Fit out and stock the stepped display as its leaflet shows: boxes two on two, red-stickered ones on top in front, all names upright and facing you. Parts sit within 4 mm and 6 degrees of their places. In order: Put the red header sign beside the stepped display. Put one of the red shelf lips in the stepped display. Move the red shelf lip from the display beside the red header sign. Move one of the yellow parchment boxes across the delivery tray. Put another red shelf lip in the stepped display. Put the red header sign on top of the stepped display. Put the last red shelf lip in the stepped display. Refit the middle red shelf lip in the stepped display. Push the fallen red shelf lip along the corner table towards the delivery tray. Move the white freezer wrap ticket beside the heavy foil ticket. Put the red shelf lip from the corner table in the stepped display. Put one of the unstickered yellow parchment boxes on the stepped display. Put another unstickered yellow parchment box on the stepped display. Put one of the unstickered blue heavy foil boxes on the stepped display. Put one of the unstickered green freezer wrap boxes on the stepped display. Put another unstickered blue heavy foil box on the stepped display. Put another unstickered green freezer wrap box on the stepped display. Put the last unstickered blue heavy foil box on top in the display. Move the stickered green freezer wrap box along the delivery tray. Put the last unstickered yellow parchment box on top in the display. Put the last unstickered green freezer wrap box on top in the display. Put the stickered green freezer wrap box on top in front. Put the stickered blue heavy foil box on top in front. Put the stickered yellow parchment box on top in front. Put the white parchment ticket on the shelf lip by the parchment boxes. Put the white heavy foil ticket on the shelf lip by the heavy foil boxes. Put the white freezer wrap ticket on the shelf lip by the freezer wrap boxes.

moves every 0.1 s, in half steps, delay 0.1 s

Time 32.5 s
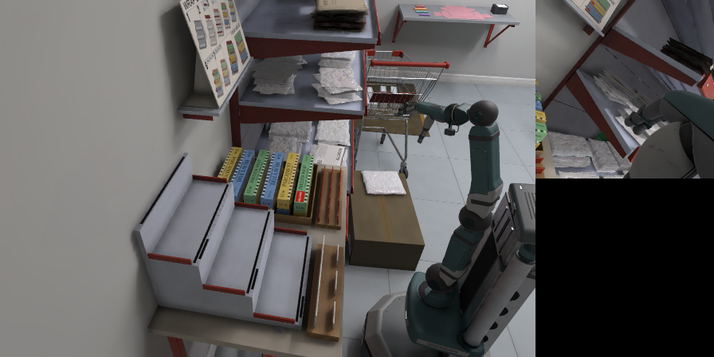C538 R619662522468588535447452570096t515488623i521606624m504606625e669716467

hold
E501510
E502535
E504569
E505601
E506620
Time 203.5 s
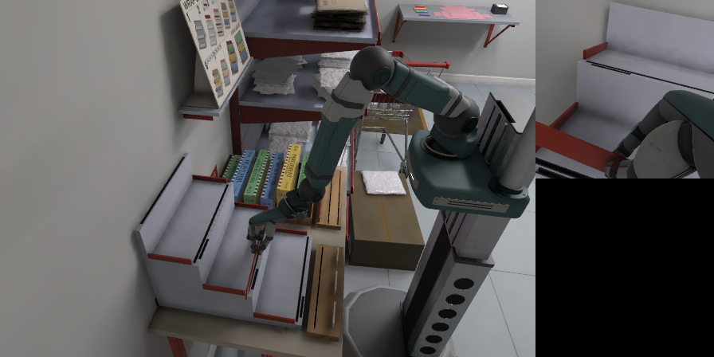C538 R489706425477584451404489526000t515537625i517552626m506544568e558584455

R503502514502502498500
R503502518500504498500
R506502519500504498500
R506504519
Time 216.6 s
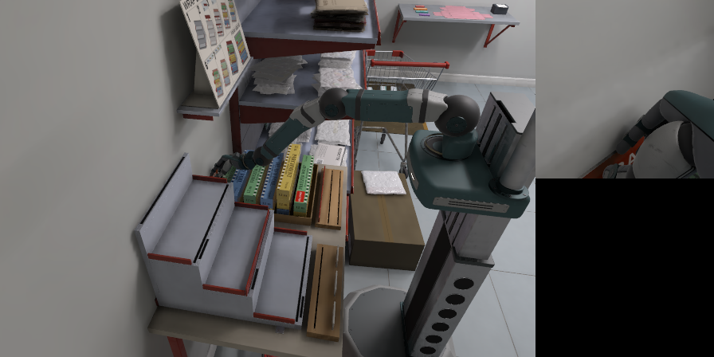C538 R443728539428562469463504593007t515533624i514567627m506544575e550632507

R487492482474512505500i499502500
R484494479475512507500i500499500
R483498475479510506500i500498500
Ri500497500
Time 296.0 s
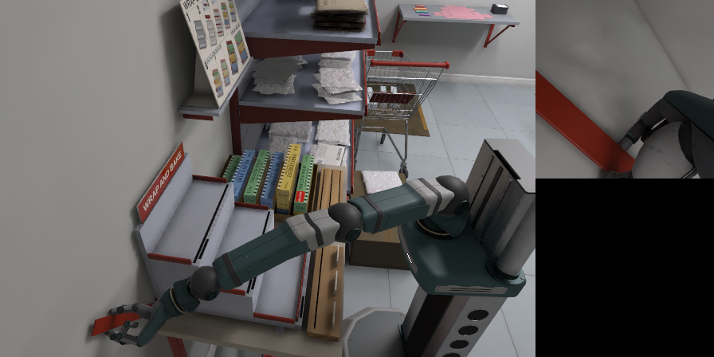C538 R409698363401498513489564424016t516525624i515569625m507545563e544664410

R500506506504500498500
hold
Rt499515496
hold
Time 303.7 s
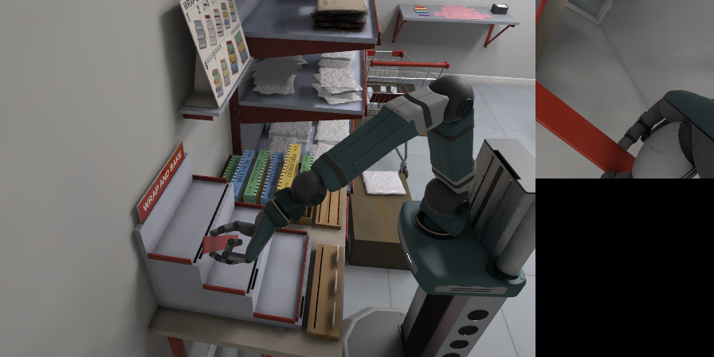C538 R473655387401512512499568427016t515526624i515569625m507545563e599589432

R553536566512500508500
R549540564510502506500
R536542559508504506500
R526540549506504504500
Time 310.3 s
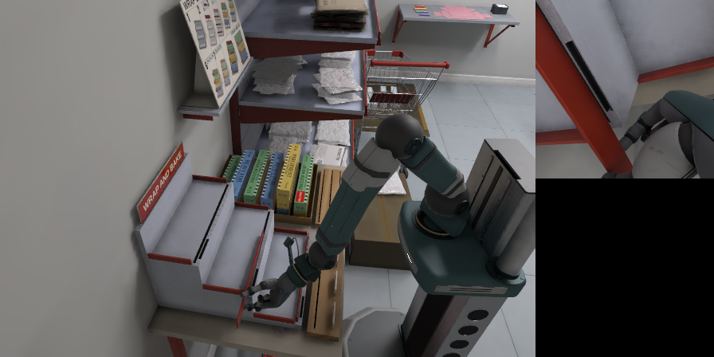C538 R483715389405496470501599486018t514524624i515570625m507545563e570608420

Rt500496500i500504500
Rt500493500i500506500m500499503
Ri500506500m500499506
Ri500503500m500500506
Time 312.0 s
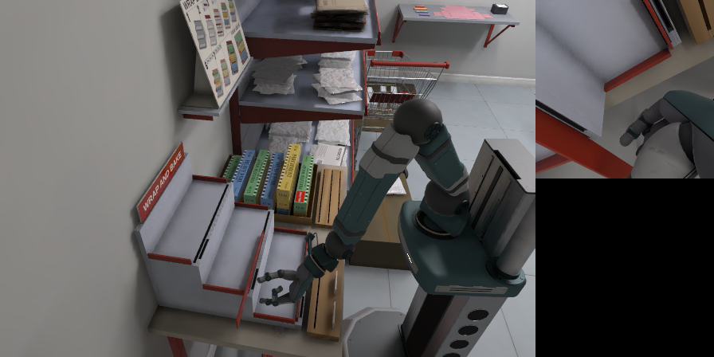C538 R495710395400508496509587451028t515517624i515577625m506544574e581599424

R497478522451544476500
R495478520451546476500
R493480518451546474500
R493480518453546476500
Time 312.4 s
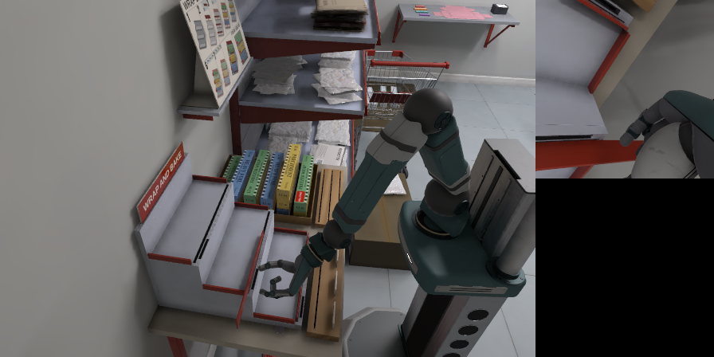C538 R495706400407529521502562422028t515517624i515577625m506544574e586595428

R493480518453546476500
R491482516453548478500
R491482514453548478500
R489484514453548480500
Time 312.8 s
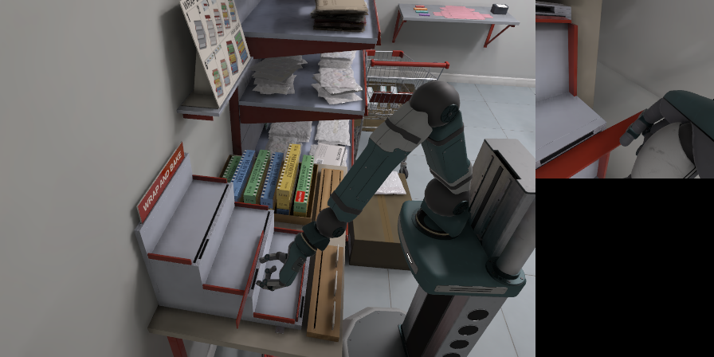C538 R494703404424553536481534408028t515517624i515577625m506544574e589593430

R491484514453550480500
R488484512453550480500
R488486512453550482500
R488488512453550482500
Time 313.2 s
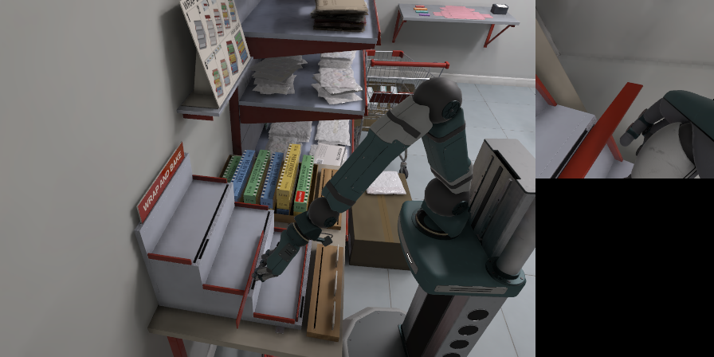C538 R493701407447576537451508413028t515517624i515577625m506544574e590592432

R490490512453550482500
R488490512455550484500
R489492514455550484500
R489494514453552484500
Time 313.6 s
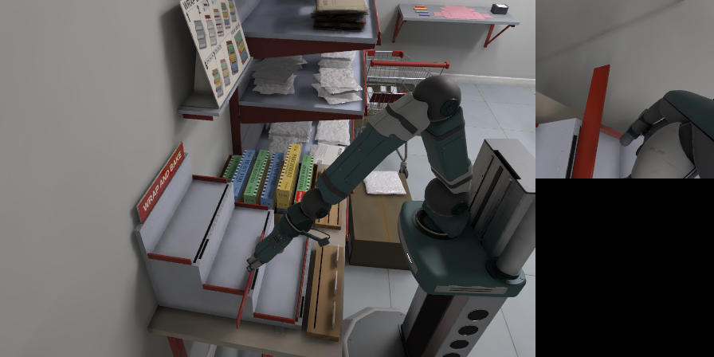C538 R491699409469592524423491436028t515517624i515577625m506544574e590592434

R489494514453552486500
R489496514455552486500
R489500514455552486500
R487504515455552488500
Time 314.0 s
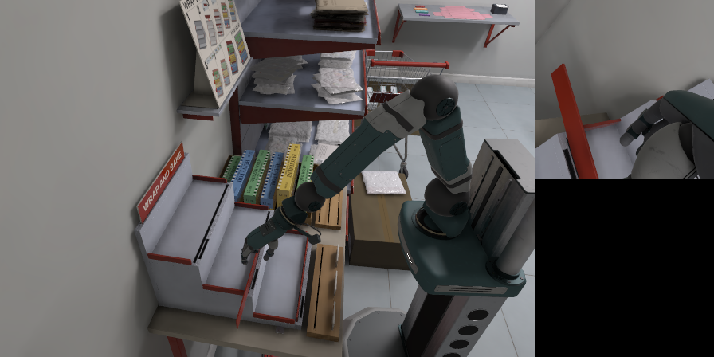C538 R490699411485599501405486473028t515517624i515577625m506544574e589593435

R489510514455552488500
R488516512458548490500
R490522508466540491500
R492524504476528495500
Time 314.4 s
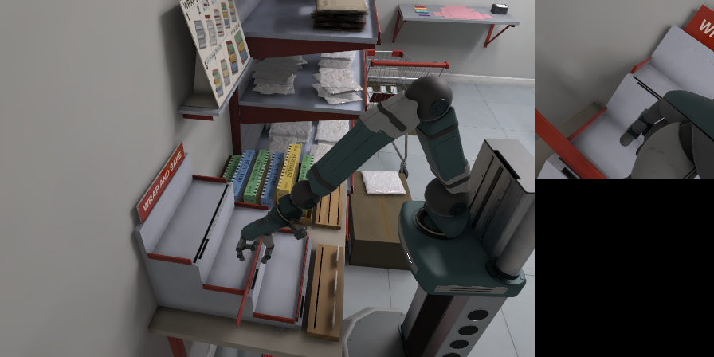C538 R487701412489596475401491512028t515517624i515577625m506544574e585594436

R496516502488514498500
R500506502
hold
R500498502500500500500
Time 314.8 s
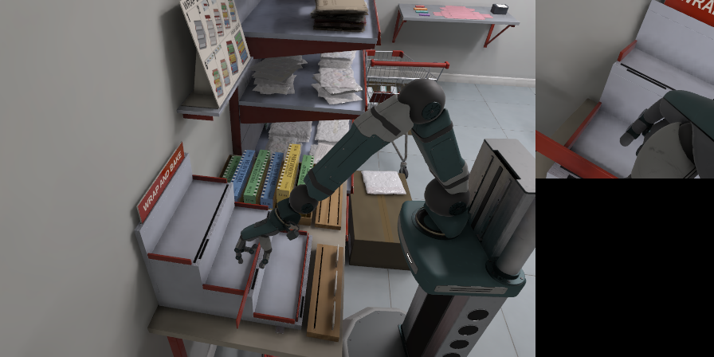C538 R487704412487594469403494522028t515517624i515577625m506544574e584595436

R500502502t500506500i500494500
R500512500t500512500i500488500
R500524500t500511500i500488500
R500532500t500502500i500497500
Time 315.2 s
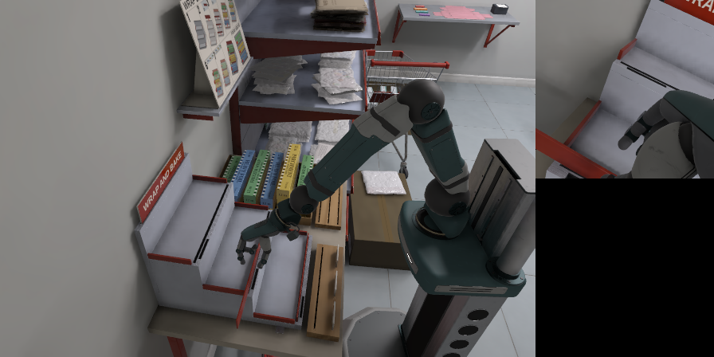C538 R487706412487594469403494522014t515527624i515567625m506544574e582596436

R500534502t501514496i502486496m500500498
R500530502t500503500i500497500m501500500
R502528500m500500501
R500518500t500505499i500494499m500500499
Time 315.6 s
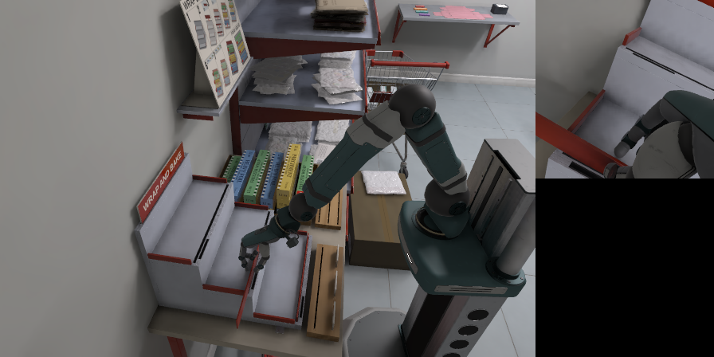C538 R487713412488594469403494522006t515532624i516562625m506544574e578598435

Rt500498500i500501500m500500501
Rt500498501
Ri499505501m500500501
Rt500502501i500498501
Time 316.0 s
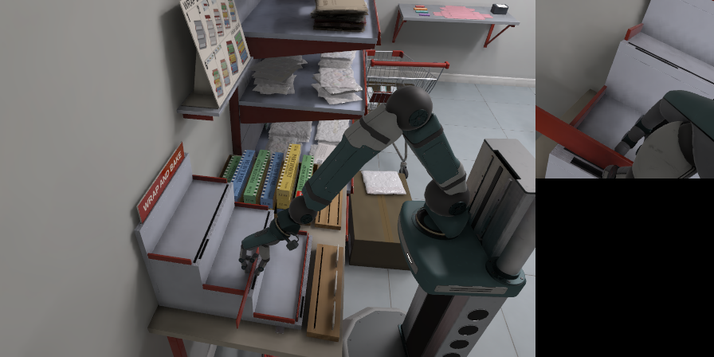C538 R487713412488594469403494522007t515531624i516562625m506544575e577599435

Rt500505500
Rt500506500i501495500
Rt500505500i501494500
Rt500505500
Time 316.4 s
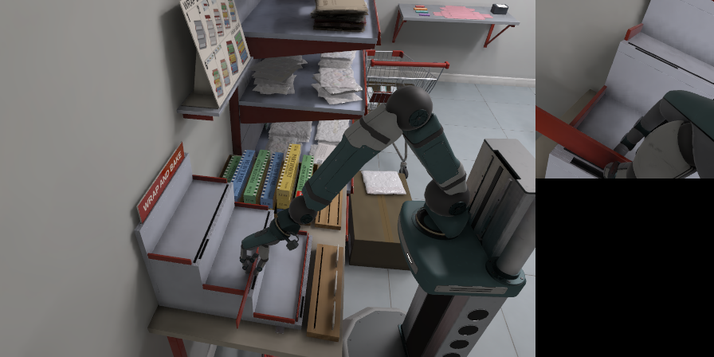C538 R487713412488594469403494522000t515537625i516557626m506544574e577599435

Rt499505500i500495500
Rt500502500
Rt500503499i500495498m500500499
Rt501503498i501495498m500500497
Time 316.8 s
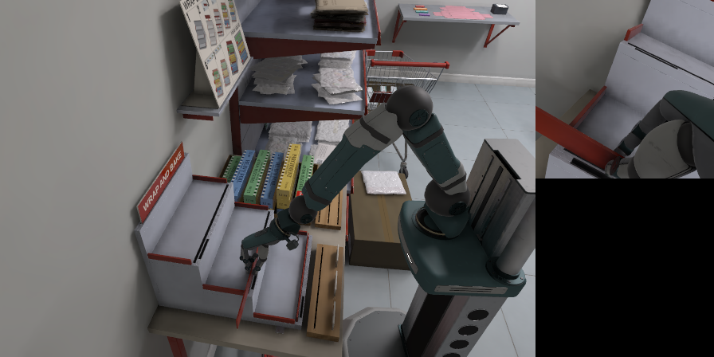C538 R487713412487594469403494522000t515538625i516554626m506544574e577599435

Rt500507498i501493498
Rm500500497
R502500502
R502500510502500500500m500500497
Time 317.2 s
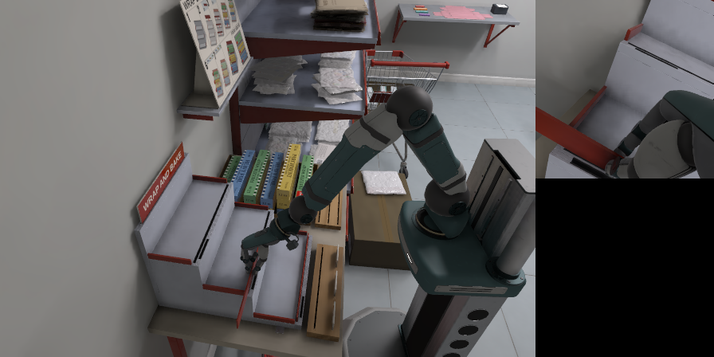C538 R487713412487594469403494522000t515539625i516554626m506544571e577599435

R503502522504500498500
R505502534508500498500
R508502544508500498500
R508502548510500498500
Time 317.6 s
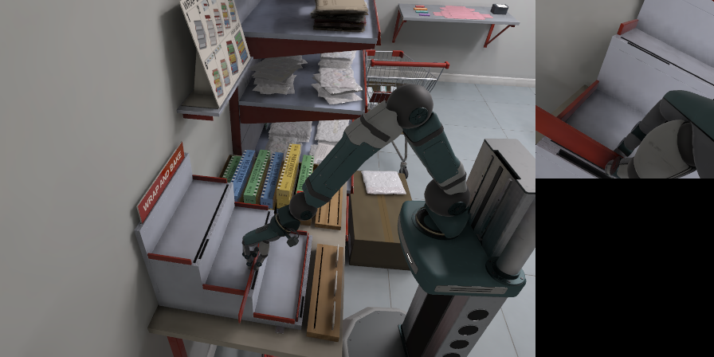C538 R488714418489596473403495522000t515539625i516554626m506544568e578598437

R508502552510500498500
R510502552510500498500
R510502552510500498500
R508502552510500498500
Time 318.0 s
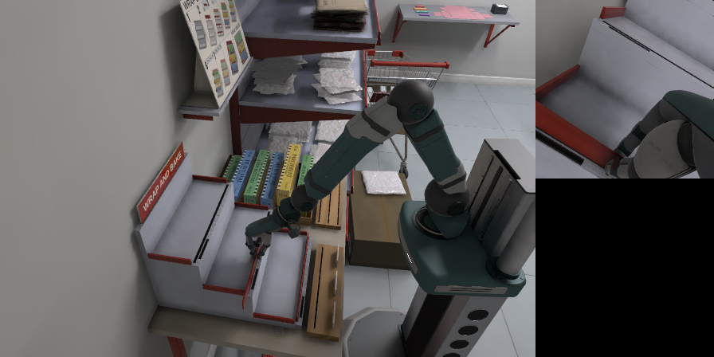C538 R490714429490597479402495521000t515539625i516554626m506544568e580597440

R508502550508500500500
R508502542508500500500
R505500532506500498500
R503500524504500498500
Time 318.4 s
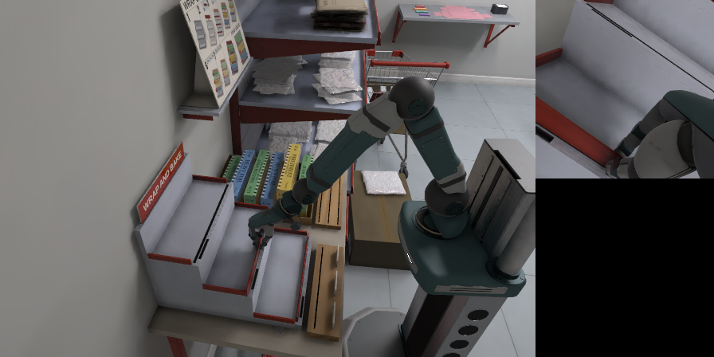C538 R491714437491598484402494521000t515539625i516554626m506544568e581596443

R501500518502500498500
R500500510502500498500
R500500506
R502504504
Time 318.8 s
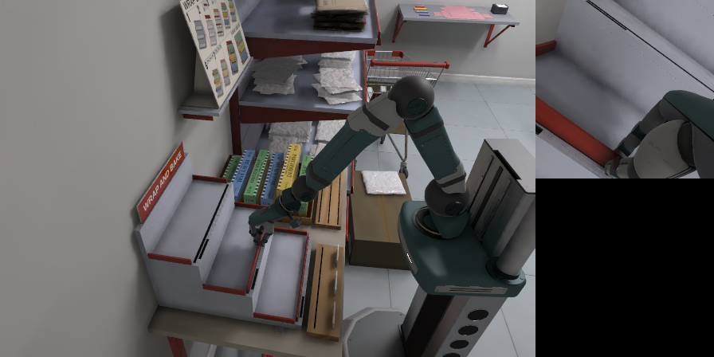C538 R492714439492599486402495521000t516539625i516553626m506544568e581596443

R500506504
R500506500
R500506498
hold
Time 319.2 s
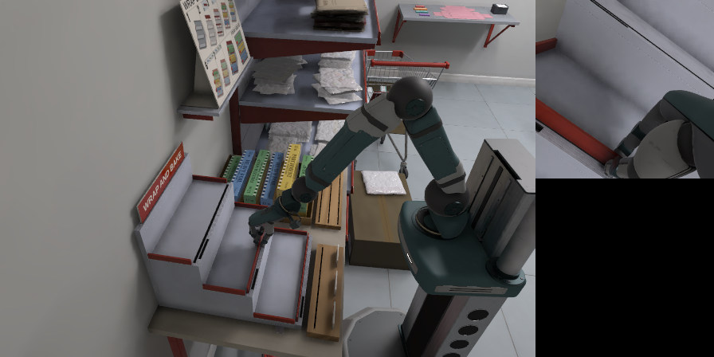C538 R492716439492599486402495521000t516539625i516553626m506544568e580597443

R500502500
hold
hold
Rt500505499i501495499
Rt500502500i500498500
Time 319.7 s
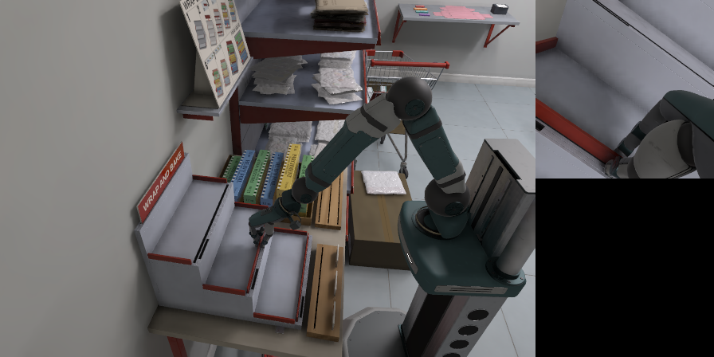C538 R492716439492599486402495521000t516539625i516554626m506544568e580597443

Rt500499500i500501500
Rt500497500i500503500
Rt500495500i500505500
Rt500490499i499511499m500500503
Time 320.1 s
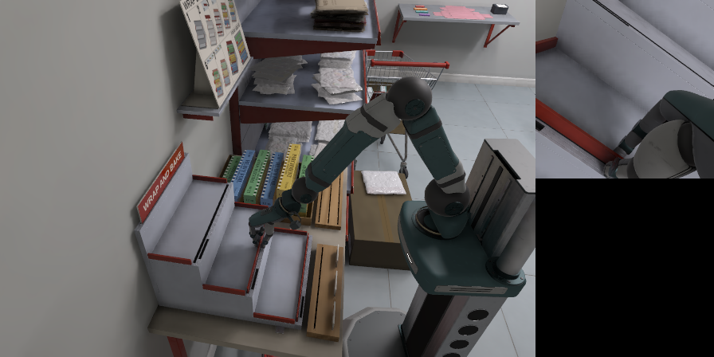C538 R492716439492599486402495521000t516536625i516556626m506544568e580597443

Rt499490498i499508499m500499503
Rt499493499i499504500m500499503
Rt499500500m500500502
Rt500503500m500500502
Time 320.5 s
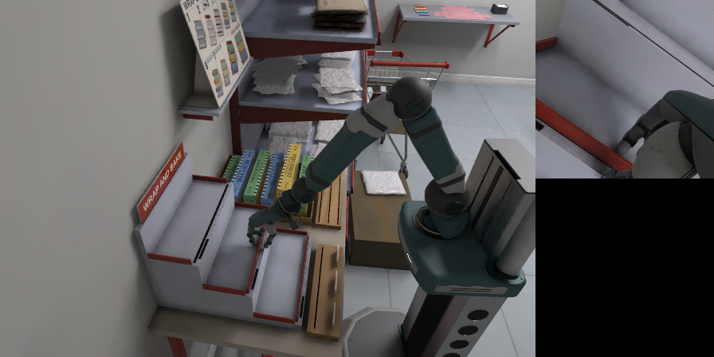C538 R492716439492599486402495521011t515527624i515564626m506543572e580597443

hold
Rt500502500m500501502
hold
R500496500
R500476500
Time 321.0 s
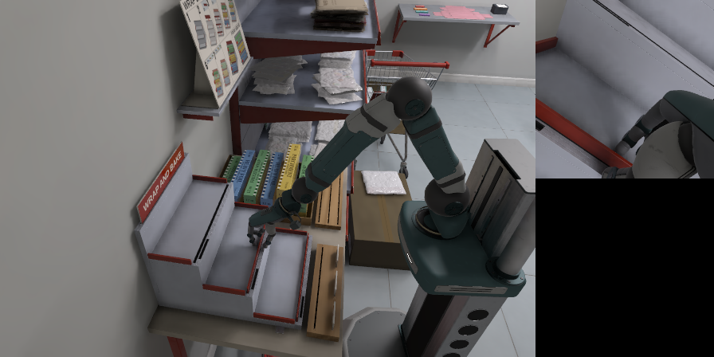C538 R492716439492599486402495521008t515530624i515563626m507544574e580597443

R502452504
R503432528504502504500
R504426556506504506500
R501438586510506506500
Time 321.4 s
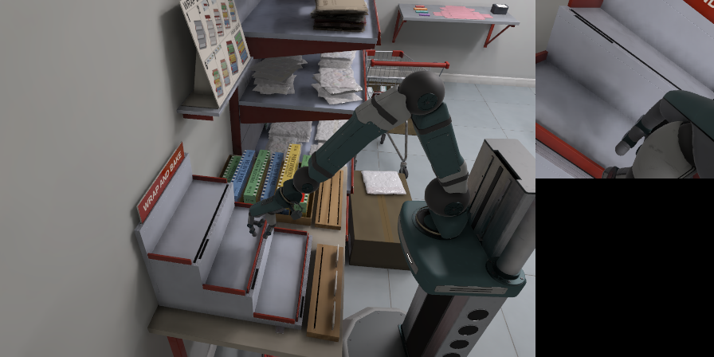C538 R492703445490599488403493522008t515530624i515563626m507544574e589592444

R498454602514508505500
R499464612516508505500
R503468614516508505500
R509472616516508505500
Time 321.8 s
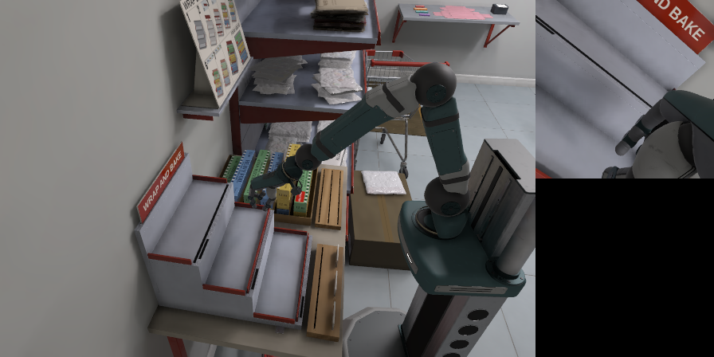C538 R492695466486599499405486526008t515530624i515563626m507544574e594591449

R513474618518510505500
R519474617518510505500
R523474615518508503500
R527476611518508501500
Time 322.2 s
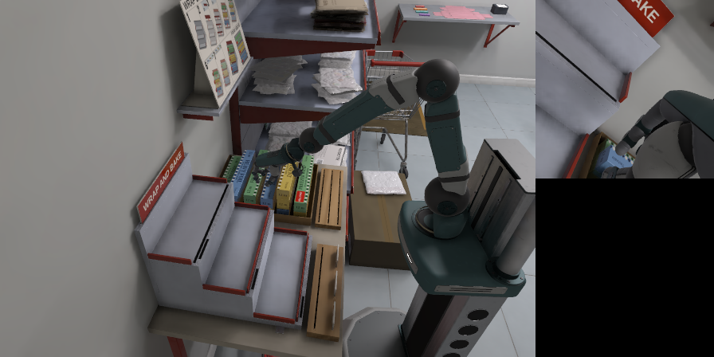C538 R495689489482598512407480530008t515530624i515563626m507544574e597590453

R526478605518508499500
R521482585514506499500
R517486563512504498500
R509494536
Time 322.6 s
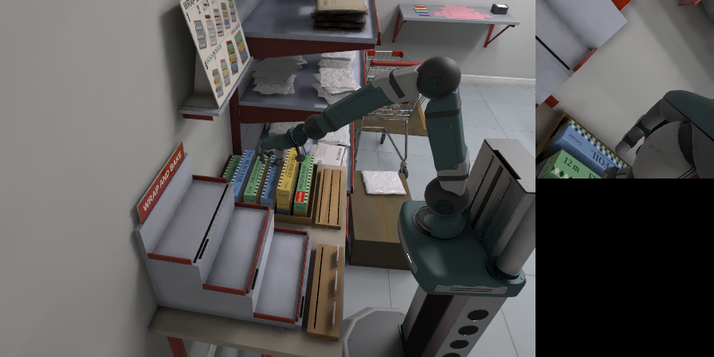C538 R499686507484596522408477532008t515530624i515563626m507544574e598590456

R505498516
hold
R502500502
hold
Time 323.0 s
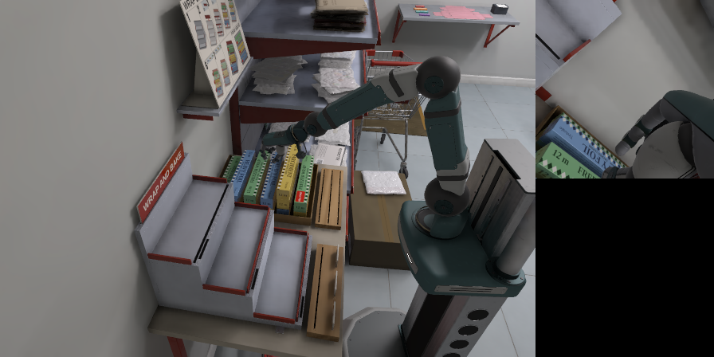C538 R499685509484596523408477532008t515530624i515563626m507544574e599590456

hold
B497500503
B490500510
B478500523
R504498498 B466499536
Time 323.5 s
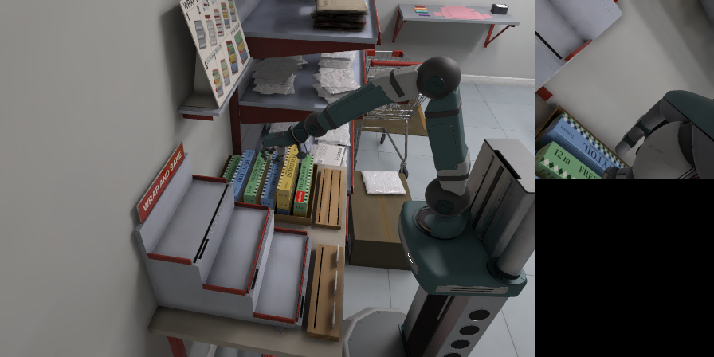C538 R501686507484596523408478531008t515530624i515563626m507544574e602590455

B455498548
R502498496 B447497557
B440496562
B434496567
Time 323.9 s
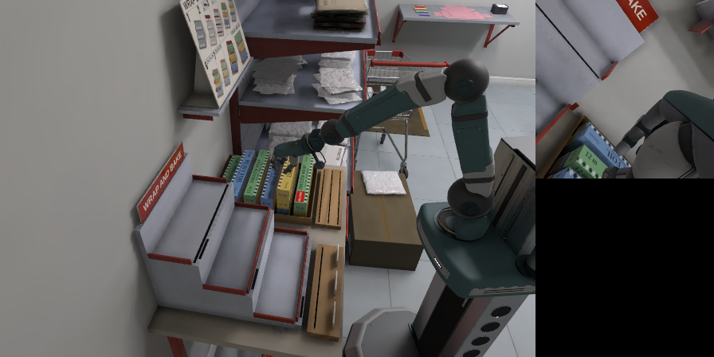C538 R512686487481596520404477517008t515530624i515563626m507544574e622590450

B431495568
B431495570
B433495568
R498500499500500500500 B437496562
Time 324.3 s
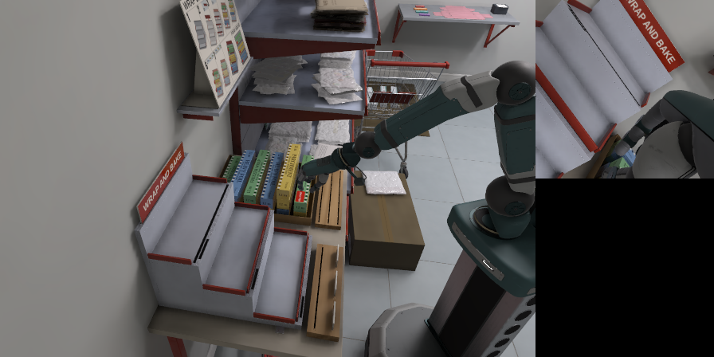C538 R535685463477596516403477498008t515530624i515563626m507544574e649590448

B443496556
B451497547
R497502501 B461498537
B472499525
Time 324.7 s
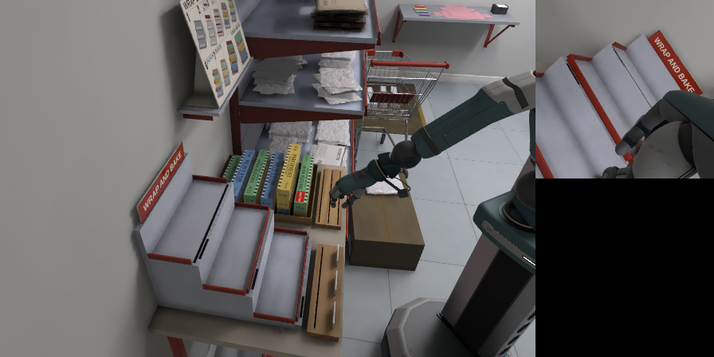C538 R555685447475596512404477483008t515530624i515563626m507544574e669590450

B484499515
R496502500 B494499503
B500499491
B501499478
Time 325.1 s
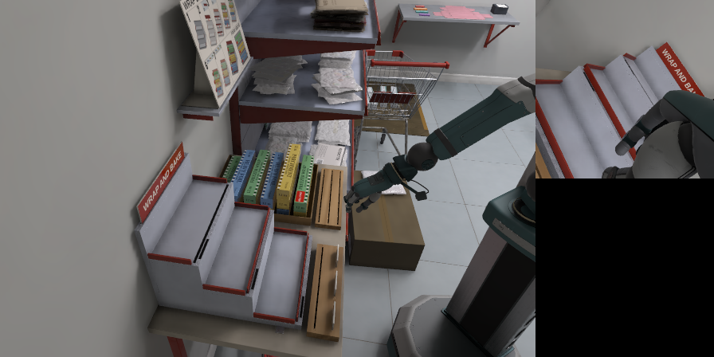C538 R561685445474596512405477480008t515530624i515563626m507544574e672590452

R501500503 B501499465
B500499453
R499500502 B500499442
B500499434
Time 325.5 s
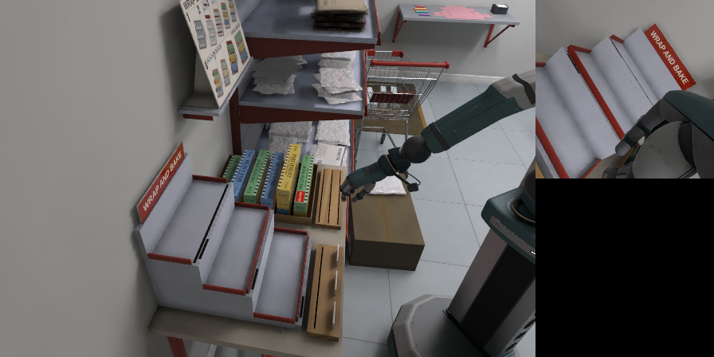C538 R560685462476596515403477490008t515530624i515563626m507544574e672590457

R499500502 B500499427
B500499423
R501500502500500500500 B500499420
B500499419
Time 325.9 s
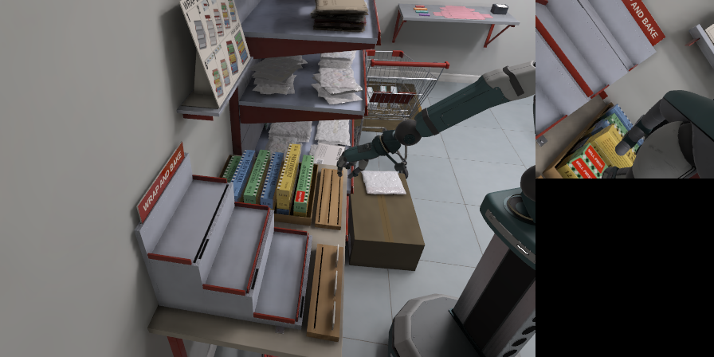C538 R563685495480596519403477511008t515530624i515563626m507544574e672590466

B499499421
B499499427
B500499433
B500499441
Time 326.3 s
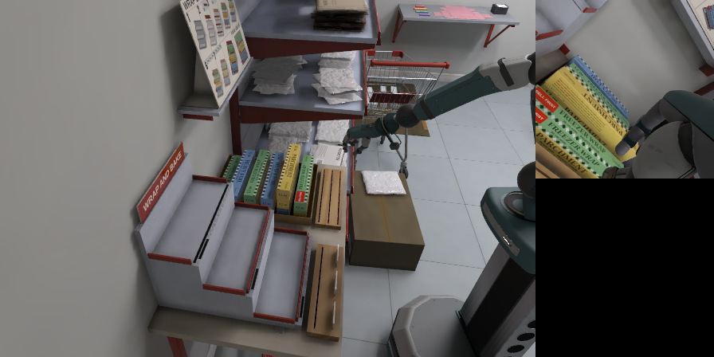C538 R575685527484596523408477532008t515530624i515563626m507544574e674590475

R498500500 B499499451
R500498498 B499499463
B499499475
R500500498 B500499488
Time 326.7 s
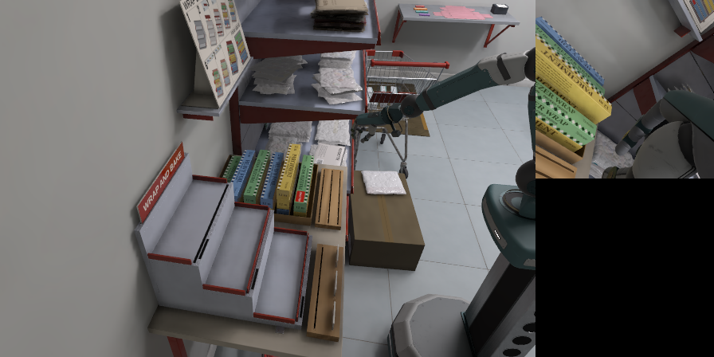C538 R585685545488596525413477544008t515530624i515563626m507544574e676590479

R498502498 B505499497
B517499501
B532499504
B545500509
